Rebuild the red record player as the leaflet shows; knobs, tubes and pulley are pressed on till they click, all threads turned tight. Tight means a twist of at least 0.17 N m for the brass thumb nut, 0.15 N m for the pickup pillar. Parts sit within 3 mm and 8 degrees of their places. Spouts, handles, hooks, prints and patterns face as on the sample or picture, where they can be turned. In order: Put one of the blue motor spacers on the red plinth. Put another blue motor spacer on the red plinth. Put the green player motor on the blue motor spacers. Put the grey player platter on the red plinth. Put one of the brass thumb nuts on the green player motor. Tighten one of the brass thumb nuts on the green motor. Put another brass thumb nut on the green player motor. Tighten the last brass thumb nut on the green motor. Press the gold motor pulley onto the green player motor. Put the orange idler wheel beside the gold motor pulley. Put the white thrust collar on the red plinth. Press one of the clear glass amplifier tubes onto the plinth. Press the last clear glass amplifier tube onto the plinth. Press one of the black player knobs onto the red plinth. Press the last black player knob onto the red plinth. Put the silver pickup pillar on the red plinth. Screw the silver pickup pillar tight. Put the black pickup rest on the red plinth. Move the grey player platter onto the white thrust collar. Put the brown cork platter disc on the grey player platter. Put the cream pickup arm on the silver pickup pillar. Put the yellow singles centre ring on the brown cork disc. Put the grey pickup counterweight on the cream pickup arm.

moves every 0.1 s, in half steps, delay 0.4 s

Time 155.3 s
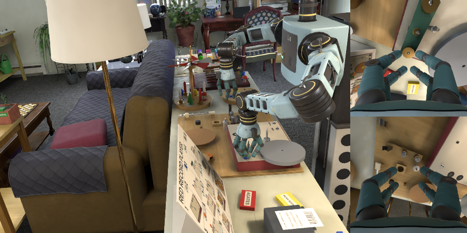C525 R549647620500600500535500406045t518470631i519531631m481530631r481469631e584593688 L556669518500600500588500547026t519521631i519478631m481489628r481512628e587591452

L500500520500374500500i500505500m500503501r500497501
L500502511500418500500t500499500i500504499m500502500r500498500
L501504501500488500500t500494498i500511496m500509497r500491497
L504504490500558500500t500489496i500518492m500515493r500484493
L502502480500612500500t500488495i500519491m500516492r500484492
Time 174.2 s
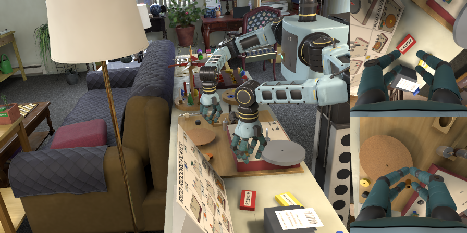C525 R527664587499600500590500544000t518495631i519508631m481513631r481487631e558601657 L549648480500600501587500549031t518523631i519476631m481477631r481523631e615578443

R557492372499446501500
R553494382497450500500
R546500397497456500500
R537508419497464500500
R526510444497474500500
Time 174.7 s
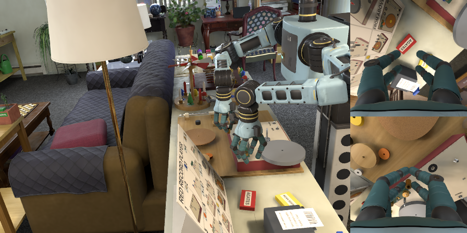C525 R539660559500600501566499575000t518495631i519508631m481513631r481487631e552601632 L549648480500600501587500549031t518523631i519476631m481477631r481523631e615578443

R515508470
hold
hold
Rt500502499
Ri500497499
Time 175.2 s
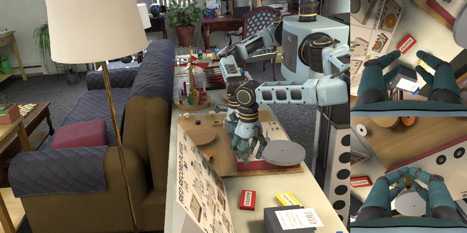C525 R548661536500600500537500593000t518495631i519508631m481513631r481487631e555600612 L549648480500600501587500549031t518523631i519476631m481477631r481523631e615578443

hold
hold
Ri500497498
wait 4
R503504503
R503508503
